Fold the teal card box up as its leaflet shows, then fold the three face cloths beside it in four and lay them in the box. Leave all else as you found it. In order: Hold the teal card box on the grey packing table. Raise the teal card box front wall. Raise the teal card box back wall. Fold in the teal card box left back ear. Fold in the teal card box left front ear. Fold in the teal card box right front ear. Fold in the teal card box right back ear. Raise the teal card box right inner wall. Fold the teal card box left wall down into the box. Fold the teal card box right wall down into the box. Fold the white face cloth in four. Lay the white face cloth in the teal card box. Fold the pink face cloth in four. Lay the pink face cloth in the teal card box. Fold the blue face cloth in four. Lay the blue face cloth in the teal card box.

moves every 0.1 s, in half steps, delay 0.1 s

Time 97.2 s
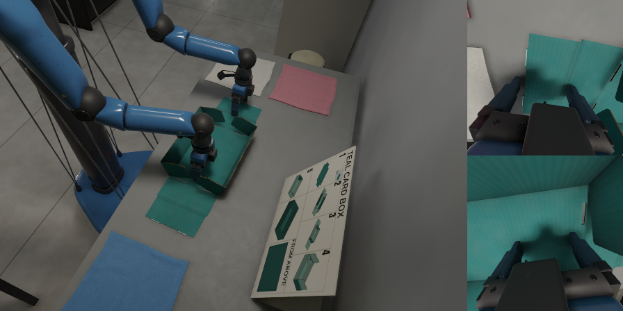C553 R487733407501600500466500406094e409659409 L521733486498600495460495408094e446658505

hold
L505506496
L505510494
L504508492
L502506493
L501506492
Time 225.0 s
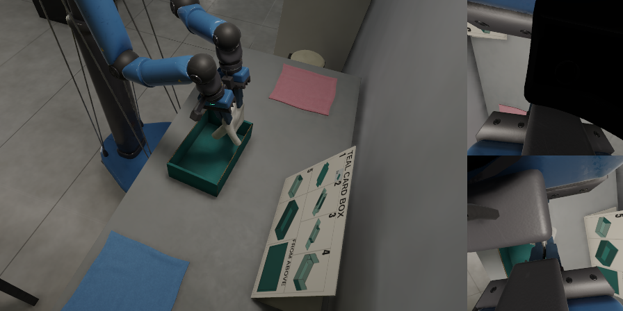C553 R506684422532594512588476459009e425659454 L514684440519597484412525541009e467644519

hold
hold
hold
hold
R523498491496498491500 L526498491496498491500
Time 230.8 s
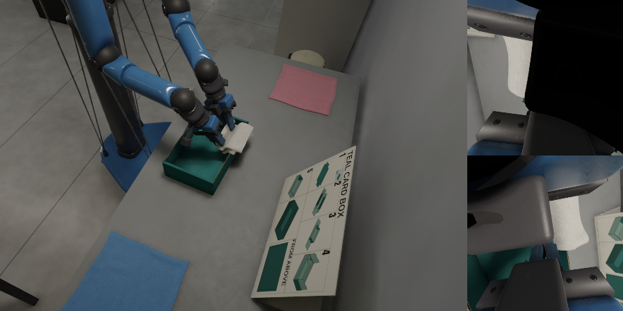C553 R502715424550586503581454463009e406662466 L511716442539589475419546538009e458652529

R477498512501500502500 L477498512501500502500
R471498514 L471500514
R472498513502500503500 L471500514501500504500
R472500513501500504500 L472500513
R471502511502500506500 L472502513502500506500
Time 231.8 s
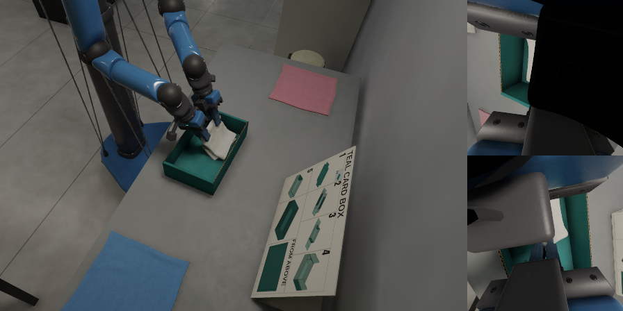C553 R488717430544589506584461462009e397662472 L497718448533592477416539538009e452656537

R496502501501500502500
hold
R500500500501500502500
hold
R498502501 L498502501
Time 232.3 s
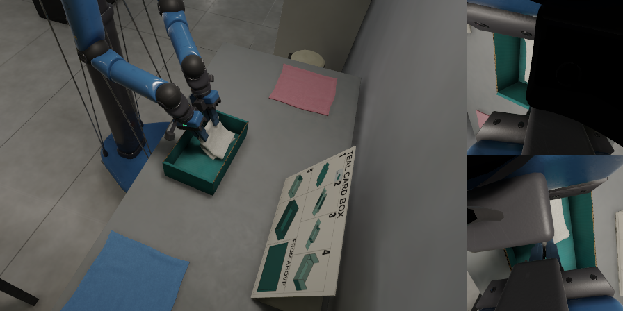C553 R487718431543590507584462461009e396662473 L496718449532592478416538539009e452656537

R494508502501500502500 L494508505501498502500
R488516504502500506500 L489514505502498506500
R488518504502500506500 L489518505502500506500
R491518504502500506500 L491520504504500505500
R491520504503500508500 L491522504505500506500
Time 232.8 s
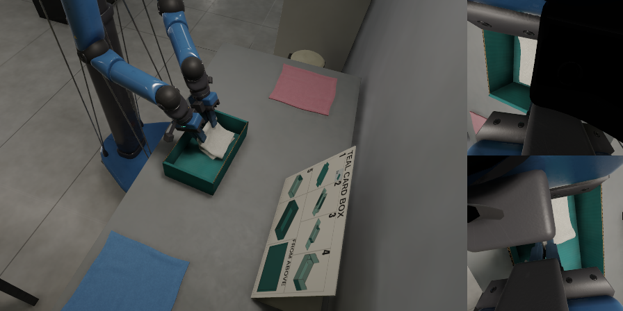C553 R485721432541591508585465461009e396661473 L494722450529593479415535539009e452656537

R492522503503500508500 L492520503503500508500
R494522502502500506500 L495520504502500506500
R496520501502500506500 L495520504502500506500
R496512501 L497512502
hold
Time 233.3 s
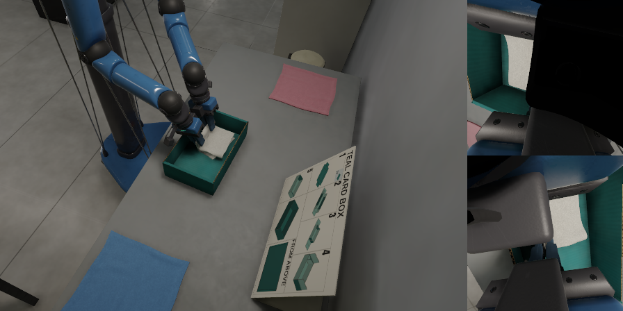C553 R483727432536593510587470460009e397662472 L492727451525595481413530540009e452656536

R500500500
hold
R502500499500500500513 L500500500500500500513
R503500498 L504500499
R505500496501500502524 L506500498501500502524
R508498497 L508498497
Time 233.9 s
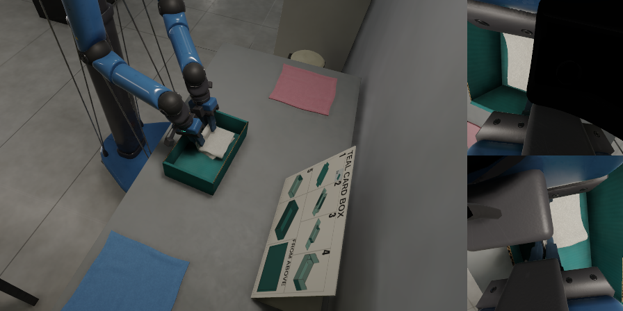C553 R484727432536593510587470460009e397662472 L492728451525595481414530540026e452656536

R508498497 L506498495
R503498498 L505498496
R500494500 L502494499
R497484502 L497484502
R494474505 L494474505
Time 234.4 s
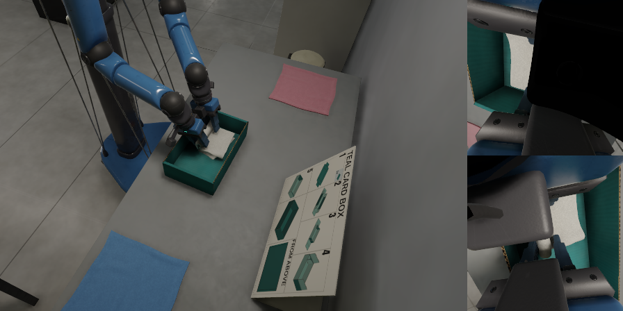C553 R485726432536593510587471460033e399662471 L494727450524595482413530540033e453655535

R489462505 L489462505501500502500
R486454505501500504500 L488454507502500503500
R488448504502500506500 L488446504502500506500
R491444504503500508500 L490444503503500508500
R497440502507500512500 L496442501507500512500
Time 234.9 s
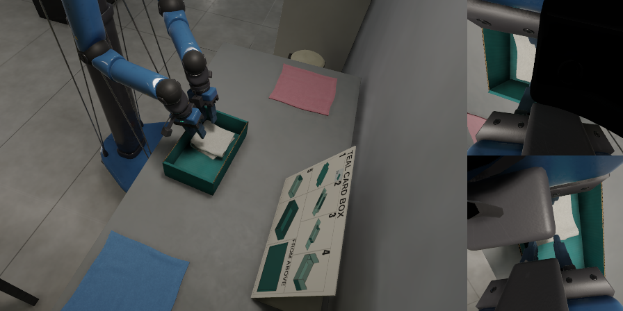C553 R482714433533594511588474460033e397662472 L491714451521596483412526540033e452656537

R503444500508500514500 L502444499508500514500
R504466499504500509500 L504464499504500509500
hold
R500498500
R498498501
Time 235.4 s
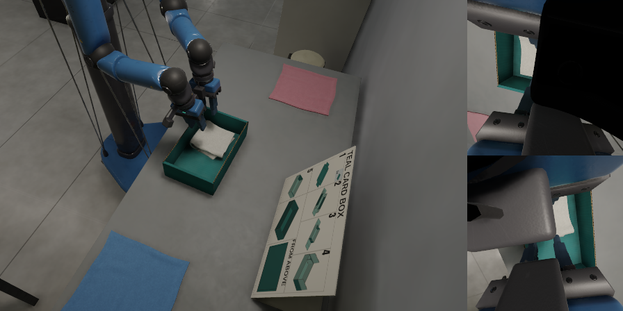C553 R482705433526596515589482459033e402662469 L491705451514598486411518541033e454655534

hold
hold
R517498517497500500538 L521498529500498500538
R532498534494500499500 L544496560500498497500
R540496540493500498500 L552496574499498496500
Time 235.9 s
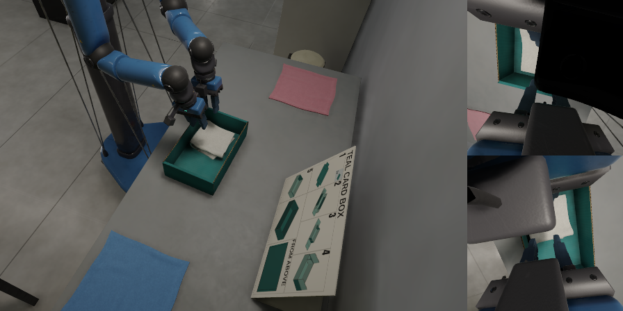C553 R484704435526596513589481459033e402662469 L494705455514598487411518541033e455655536

R538494542493500498500 L550496575498498494500
R537494540493498498500 L551496572
R536496538493498498500 L551496569501498494500
R534498540494500499500 L550498568501498494500
R532500541494500499500 L553500565501498494500
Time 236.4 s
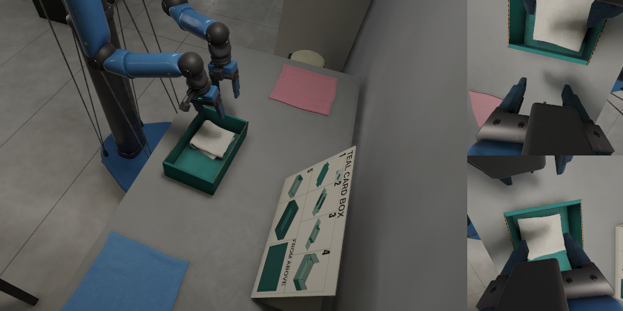C553 R495703446527596507589477461071e404662467 L508704475519597486411523539071e454659548

R525502541497498502500 L561504562500496493500
R516504545500498507500 L564508560500496493500
R513506548502496509500 L566508556500496493500
R513506548502496509500 L567510555502494493500
R510506547500496510500 L567512555502494493500
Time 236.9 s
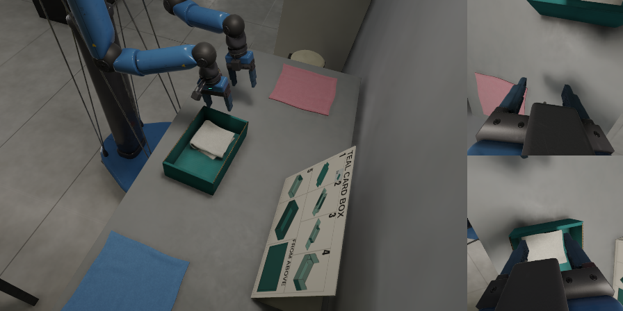C553 R501704459522597506591481464071e409662466 L525705492525596486411528536071e454660555

R512506546500496510500 L567510555501496492500
R510506547502496509500 L567510555501496492500
R511506549502496509500 L568510552500494493500
R511508549502498509500 L568514552501496494500
R513510548500498507500 L567518550501496494500
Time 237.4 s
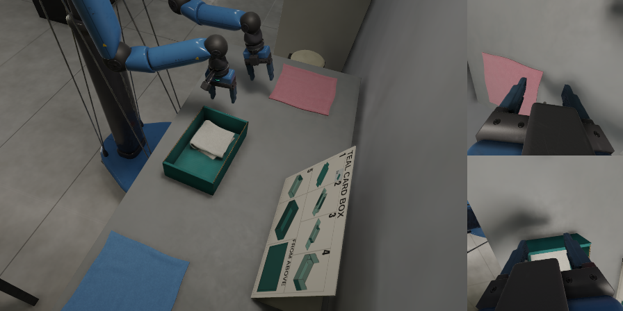C553 R504706472513599506594490467071e417661467 L545709506531594488411533532071e459660556

R512512546500498507500 L569522546
R512512546500500507500 L569526543499500496500
R512514546498500507500 L568528542
R514514547498500507500 L566528543500500497500
R513512545500500507500 L566528543
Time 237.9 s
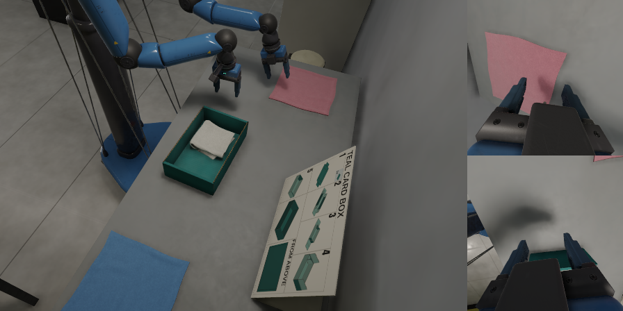C553 R508710485506600505594496467071e424660469 L564716519534593488412536532071e469657556

R511512542500500507500 L565532541499500496500
R508510531 L558540539
R505506521 L548548532
L527536517
R500500503500500500500 L506520505
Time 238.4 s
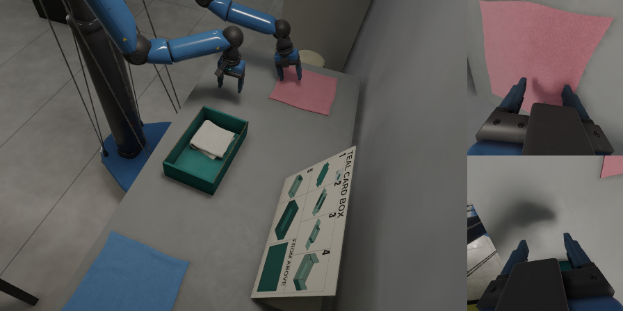C553 R510713493502600505594500467071e431658472 L580727529536593487413538531071e483651556

L497512500
L497508500
hold
hold
hold
hold
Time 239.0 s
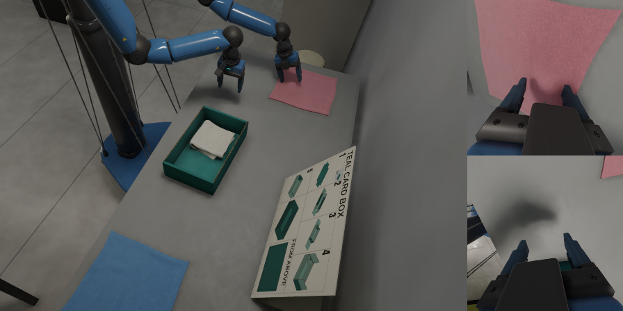C553 R510713493502600505594500467071e431658473 L580729529536592488413538531071e485650556

hold
L491504502
L482504506501500502500
L472504509
L461504511501500504500
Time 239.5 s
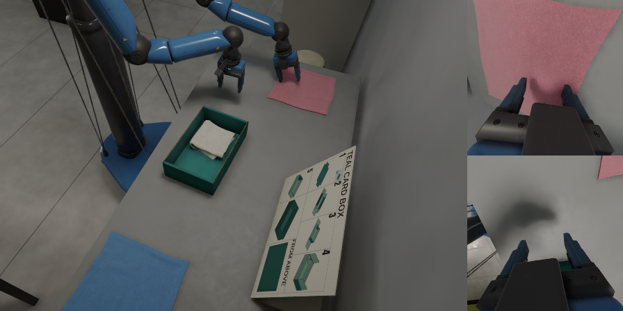C553 R510713493502600505594500467071e431658473 L577729530535593488413537532071e482652557

L452504516
L444504519501500504500
L438506521502500506500
L437506522502500506500
L437506522502500506500
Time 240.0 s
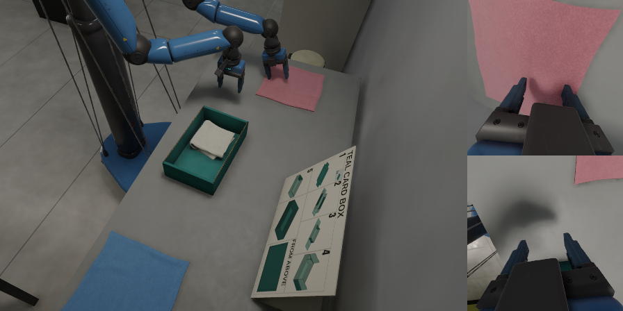C553 R510713493502600505594500467071e431658473 L564730534532594489411533532071e471657560

L437506522502500506500
L435506523502500506500
L434506521502500506500
L434506521502500506500
L437504522502500506500
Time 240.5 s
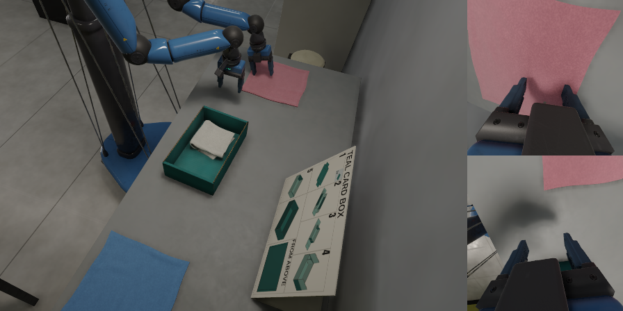C553 R510713493502600505594500467071e431658473 L547730540527596491410529533071e456661564

L437504522502500506500
L434506521502500506500
L434506521502500506500
L437504522502500506500
L437506522502500506500
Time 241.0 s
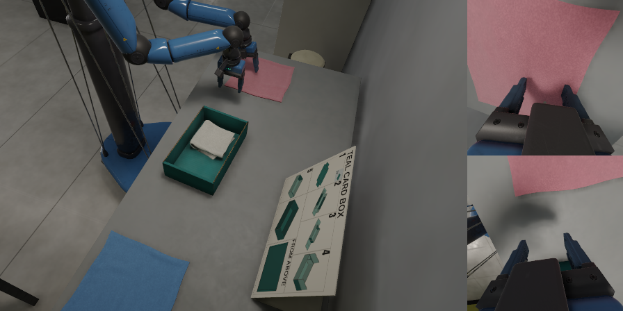C553 R510713493502600505594500467071e431658473 L530731546522597492409523533071e441662568

L440506519
L446504517501500504500
L452504516501500504500
L461506514502500503500
L468504511502500503500
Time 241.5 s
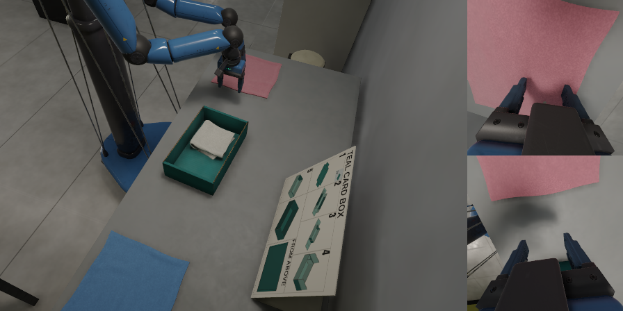C553 R510713493502600505594500467071e431658473 L516731551518598493408520533071e429661571

L476504508
L486504505
L492504503
hold
hold
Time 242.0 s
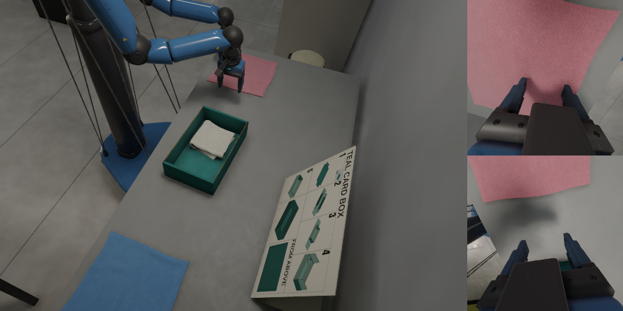C553 R510713493502600505594500467071e431658473 L512731553517598494408518533071e425661571

R507514520 L510490507501500504500
R514528542498500501500 L525478517503500508500
R515532551 L540478528503500508500
R514532549498502501500 L549486536502500509500
R513530548498502501500 L551492539503500510500
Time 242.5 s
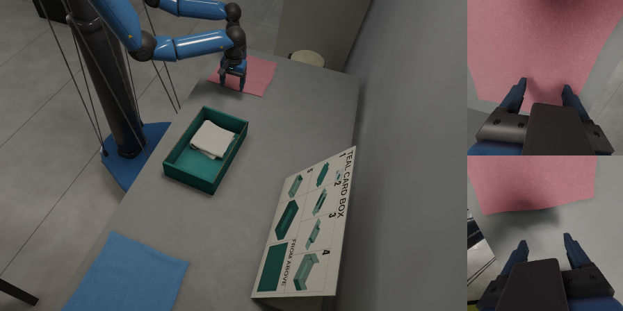C553 R513719502501600504594500467071e435657475 L519728557512599496407513534071e431662569

R512528546496500501500 L550494540504502509500
R510530545 L548498539504502509500
R510530545497500500500 L548504539504500509500
R510530545498502501500 L548514539503500508500
R510530540498502501500 L543522535502500506500
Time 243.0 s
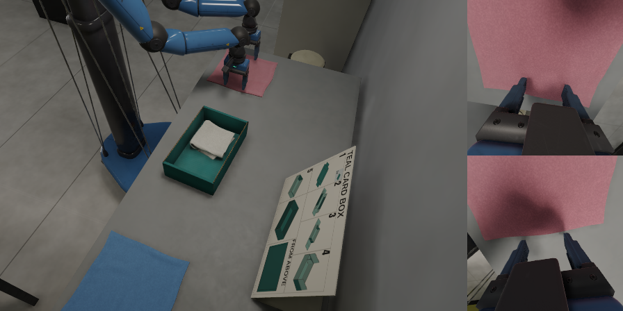C553 R516727514500600500594500466071e443652483 L533728568503600499406503535071e450662568

R506526525 L525524521502500503500
R502518509 L508518507
R497512500 L499512498
R499508498 L498508497
R499506498 L499506498
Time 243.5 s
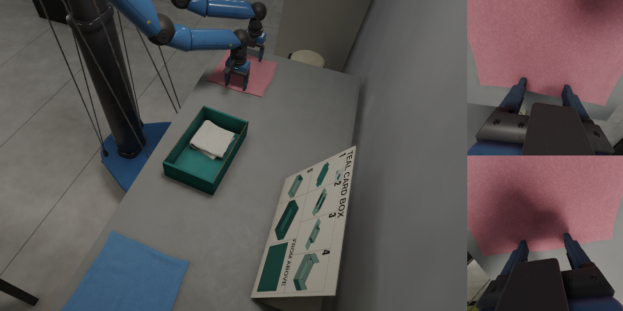C553 R517733519500600500594500466071e449648487 L537733572501600500406501535071e458661569

R499506498 L500506500
R500506500
L500506500
R499506498
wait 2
R499506498500500500490 L500506500500500500490
hold
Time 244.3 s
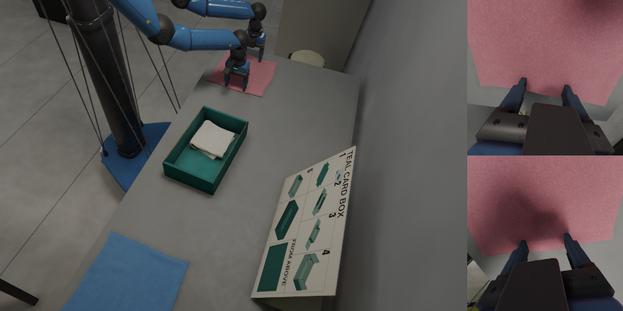C553 R517733519500600500594500466071e449648487 L537733572501600500406501535071e459661569

hold
hold
hold
hold
R500506500498500501490 L500506500500500500490
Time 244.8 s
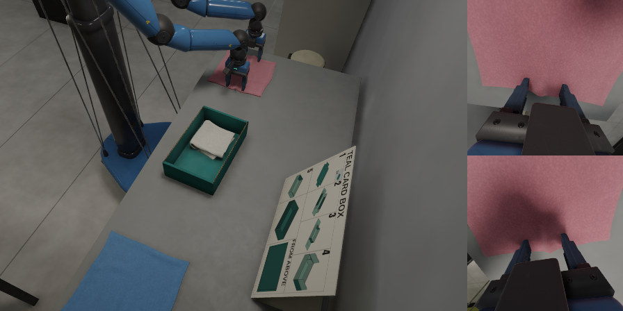C553 R517733519501600500594500466062e449648487 L537733572501600500406500535062e459661569

hold
hold
hold
R499506498500500500490 L500506500500500500490
R499506498500500500490 L500506500500500500490
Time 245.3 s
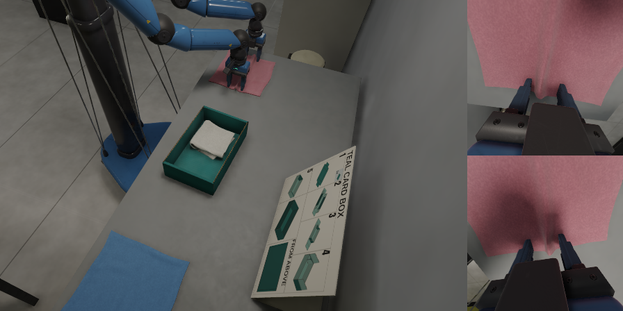C553 R517733519500600500594500465045e449648487 L537733572501600500406500535045e459661569

hold
hold
R499506498500500500490 L500506500500500500490
R499506498500500500490 L500506500500500500490
R499506498500500503490
hold
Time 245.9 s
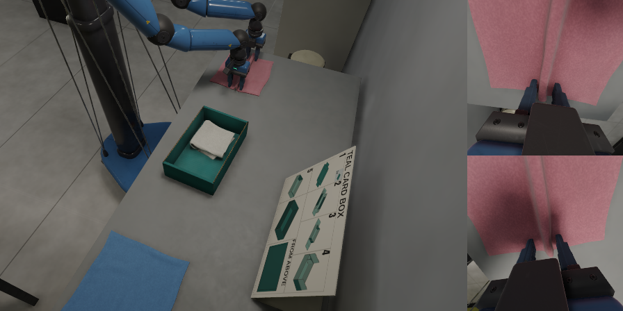C553 R517733519501600500594499465042e449648487 L537733572501600500406500535032e459661569

hold
hold
hold
R499506498500500500500
R499506498500500500490 L498506501500500500490
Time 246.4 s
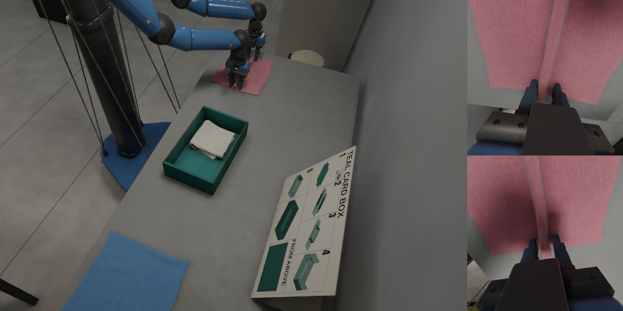C553 R518733519500600500594500465032e449648487 L537733572501600500406500535032e459661569

R499506498500500500490 L498506501500500500490
L500506500500500500490
hold
hold
hold
R497506500498500501490 L499506498500500500490
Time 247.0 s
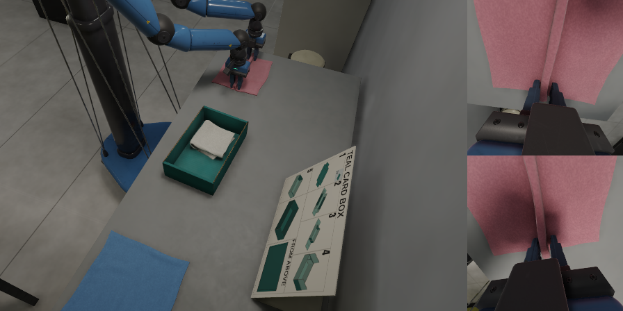C553 R518733519501600500594500465023e449648487 L537733572501600500406501535023e459661569

R497506500498500501490 L500506500500500500490
hold
hold
R499506498501500502493 L500506500498500501493
R499506498501500502493 L500506500498500501493
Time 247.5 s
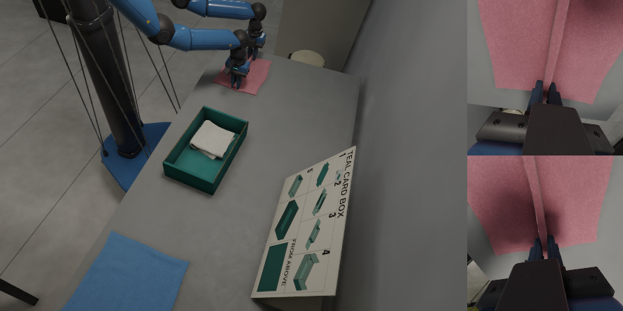C553 R517733519500600500594500465013e449648487 L537733572501600500406501535010e459661569

R499506498500500500493 L498506501500500500500
hold
hold
R497506500498500501495
R497506500498500501495
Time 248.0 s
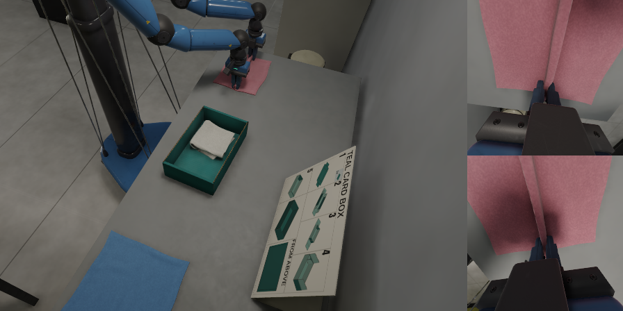C553 R518733519501600500594499465009e449648487 L537733572501600500406501535009e459661569

R499506498500500503495
hold
R499506498500498500500
hold
hold
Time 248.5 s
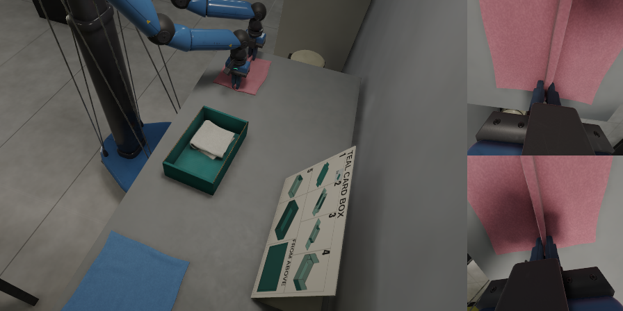C553 R518733519500600500594500466008e449648487 L537733572501600500406501535009e459661569

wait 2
R497482500 L498482501
R499458498 L498458501
R500444500 L500446500
R499442498 L499444498
R498444497 L497444500
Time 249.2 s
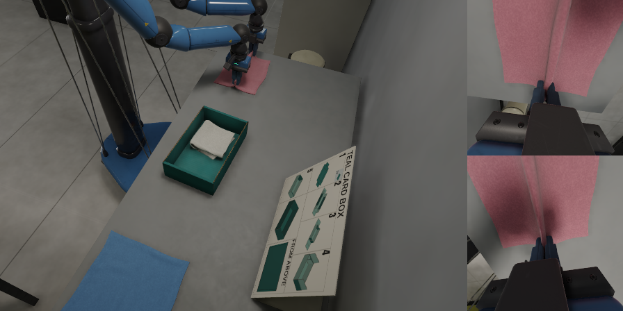C553 R518726519500600500594500466007e446650486 L537726572501600500406501535009e457661569

R500444497 L498444501
R505446496498496501500 L496446501500494500500
R511448495498490501500 L491448502500488500500
R517452493500484500500 L486452501501484502500
R523454491500478500500 L480454500501480502500
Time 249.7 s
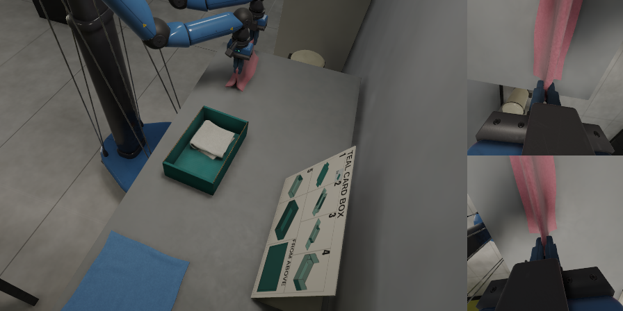C553 R519710518500600500595500470007e446651485 L536711572501600500405501531009e456661569

R526466488500474500500 L478466497500474500500
R532478489500472500500 L477478492498470501500
R533488491500470500500 L475490489498470501500
R536494491500468500500 L475496489500470500500
R536498491500468500500 L473498490500468500500
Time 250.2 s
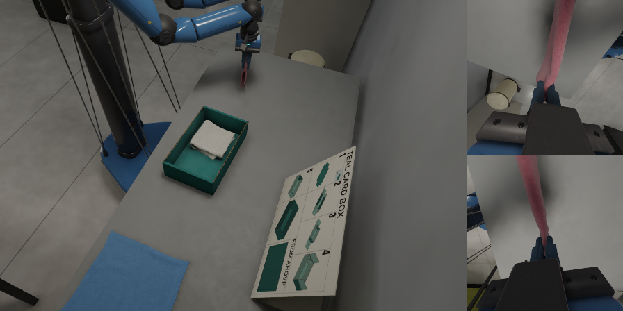C553 R526702515500600500600500494007e452647485 L530702570501600500400501507009e452662568

R536496491500470500500 L472498489500468500500
R536496491500470500500 L472496486500468500500
R533498491500468500500 L474498485500468500500
R532500494500468497500 L476500481502470499500
R533500498504470495500 L477502475502470496500
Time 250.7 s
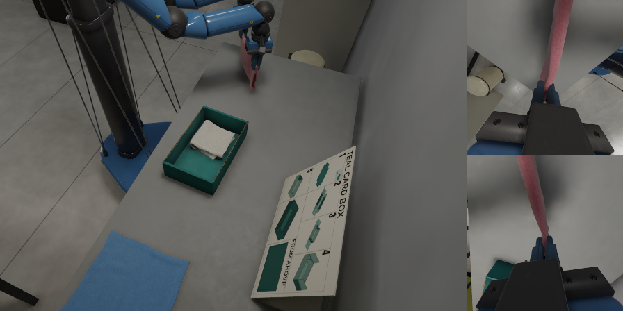C553 R536702512499600500597501524007e461641486 L523702567501600501403501476008e445662568

R532502499504470495500 L477504472502470496500
R529504499502468493500 L477504469502470496500
R530504500502468493500 L477504469502468496500
R530504500504470495500 L479504471501468494500
R533502501504470495500 L479504471502470493500
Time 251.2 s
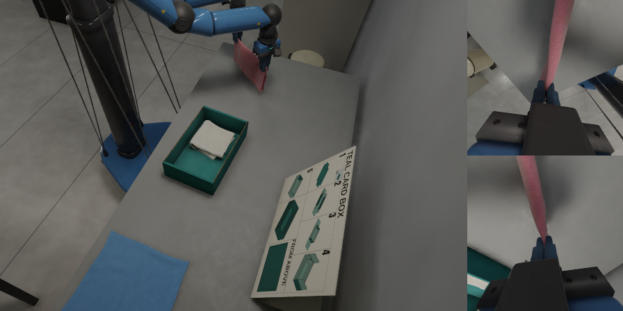C553 R545703512504600503585495552005e467635486 L516703559504600504414506449007e437662569

R529504499502470493500 L477506469504472495500
R507512490506482491500 L474512472505482494500
R485520479507494490500 L474520475507494492500
R473524473510500490500 L471524474507500490490
R471522474510500490500 L469524475509500488500
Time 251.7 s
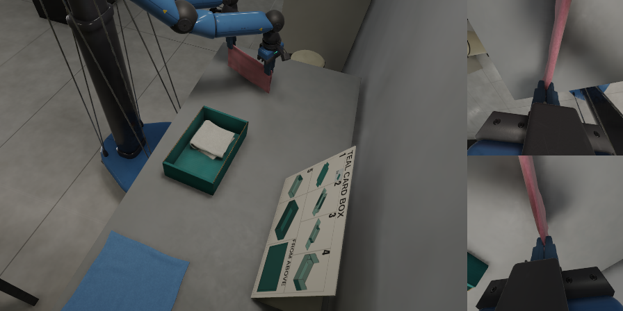C553 R548706510509599508573487567005e466637484 L510706552510599510427513433006e430661572

R471524474511500487500 L471524477510500490500
R475526476511500487500 L473526477510500490500
R476526478512500489500 L476526478511500487500
R476526478512500489500 L476526478511500487500
R475528476511500487500 L475528479512500489500
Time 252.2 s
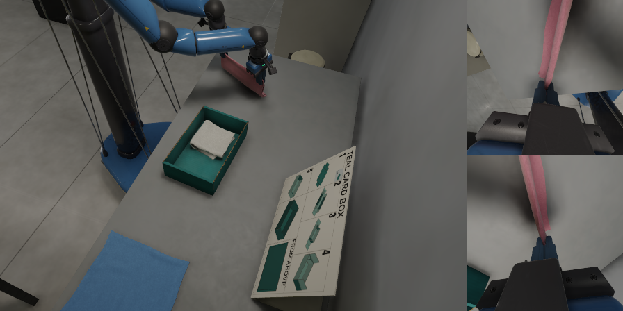C553 R541712503520596518571473565005e451649476 L503713545520596519429528435005e425660579

R476528478511500487500 L475528479510502490500
R476528478512500489500 L476528478510502490500
R478528477512500489500 L476528478512500489500
R478528477511500487500 L476528478512500489500
R476528478511500487500 L477528479509500488500
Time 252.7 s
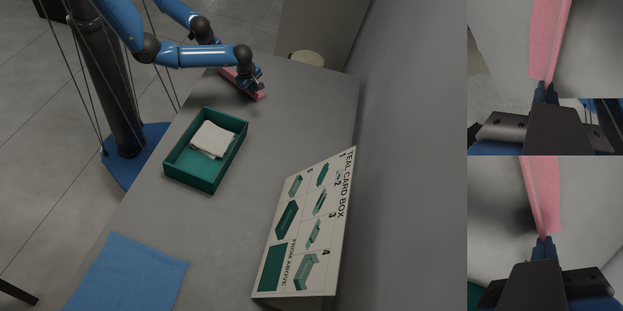C553 R534720497530591528567459562005e438656471 L496721539531591528433542439005e428660584

R476526478511500487500 L475526479509500488500
R475526476512500489500 L473524477512500489500
R475524476512502489500 L473524477512500489500
R476522478509502488500 L476522478510500490500
R485514486505500494500 L485514486
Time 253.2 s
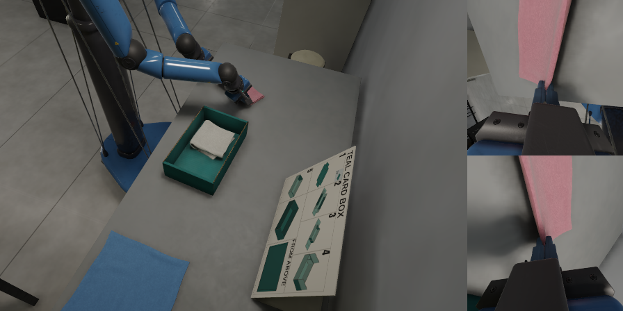C553 R527728491540584537562446557005e426660467 L489728533541583537438555444005e435661583

hold
hold
hold
hold
hold
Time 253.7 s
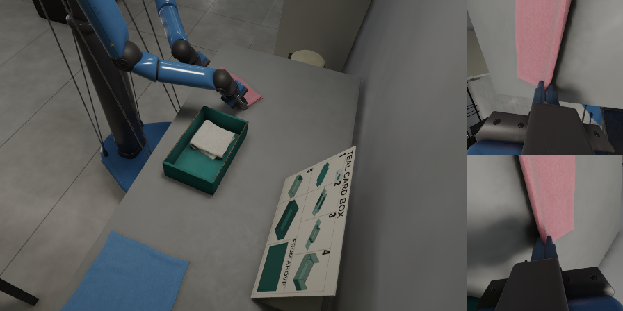C553 R525730489542582538561443556005e423660467 L487730531542582539439557445005e437661581

R498498497502500499519 L497498500502500499520
L496498498
R496498495 L495498496
R495498494 L494498495
R490498493 L493496490
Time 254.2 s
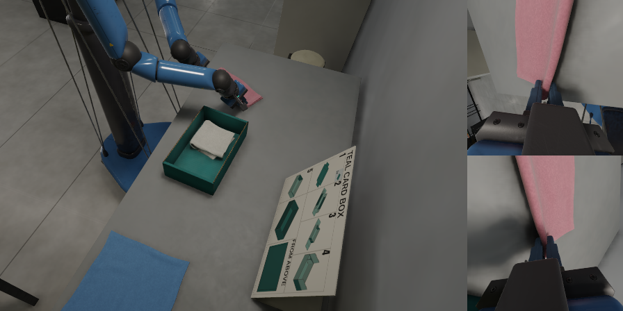C553 R525729488542582539560442555018e423660466 L486729531543581539440558445023e437661581

R487494489498500501500 L489494488498500501500
R484488485495500504500 L484490485496500505500
R481484481492500509518 L480484483492500509517
R481476484488500514500 L481474481485500513500
R486468488481498519527 L486466488483500517540
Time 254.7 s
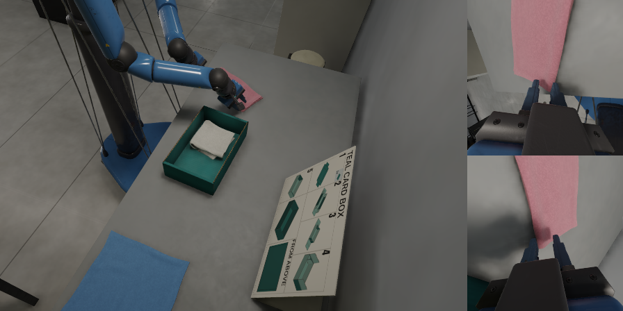C553 R521727485540584536562446557039e419661466 L483727527540584536438554443025e438661581

R495462496478498524500 L495462496481500524540
R505460504478500524500 L504462505479500525540
R506474505486502515500 L506476505486500515527
R502492503495500506500
R499500498
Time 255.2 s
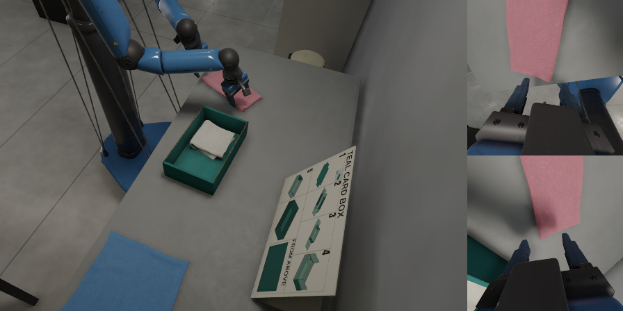C553 R520718484524595521570468564066e426660468 L482718526523595521430531436065e433660585

hold
hold
hold
hold
R494498505499514506514 L519498509495512504514
